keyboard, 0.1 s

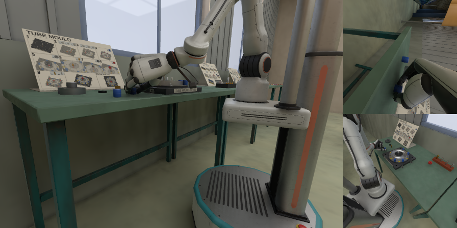R -156 51 674, -56 53 63, -75 0 -67, 10, tips 22 44 176, 22 87 178, 9 64 89, -14 61 79, -31 60 72. Base. Camera 888, 1 21 98, 100 -3 0

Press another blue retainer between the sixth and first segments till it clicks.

> x10 thumb 1 1 0
